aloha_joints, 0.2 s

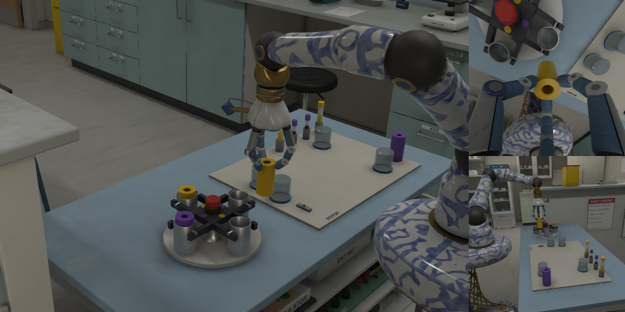R joints -85 48 -83 104 49 75 80, 438 216 181, 1 -1 -100, 0 -100 1, 32, tips 0 -23 145, 21 13 145, -22 12 145. Torso joints 528. Base. Camera -310 1124 764, 61 -66 -44, -72 -69 3
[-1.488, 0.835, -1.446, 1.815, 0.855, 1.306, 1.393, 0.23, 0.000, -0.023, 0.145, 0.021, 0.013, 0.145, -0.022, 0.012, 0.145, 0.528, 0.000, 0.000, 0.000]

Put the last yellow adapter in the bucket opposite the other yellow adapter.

[-1.549, 0.872, -1.431, 1.739, 0.885, 1.350, 1.513, 0.13, 0.000, 0.008, 0.126, -0.019, -0.009, 0.113, 0.017, -0.010, 0.114, 0.528, 0.000, 0.000, 0.000]
